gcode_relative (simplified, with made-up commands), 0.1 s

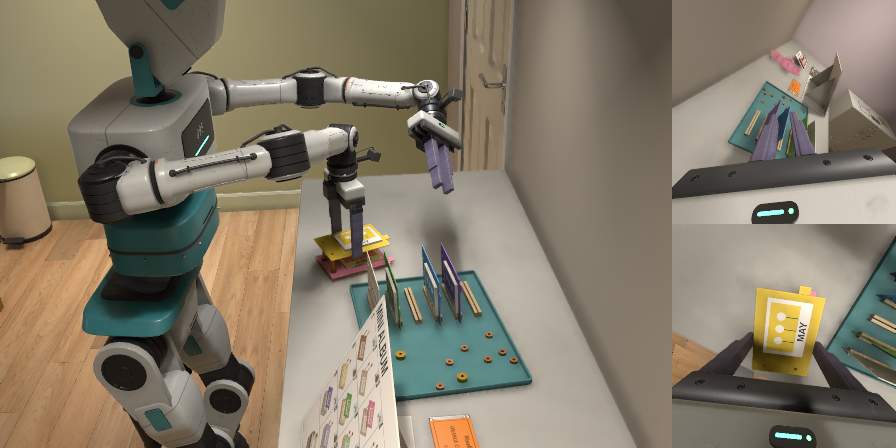R 416 134 887, 0 0 -100, 48 -88 -1, 109. L 636 95 1050, 12 -88 -46, -67 -41 61, 22. Base. Camera 592 -1345 1761, -12 87 -49, 99 10 -6

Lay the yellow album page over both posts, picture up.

T1 G91 G1 X0.0 Y0.0 Z0.0 A0.0 B0.0 C0.0 S105.9
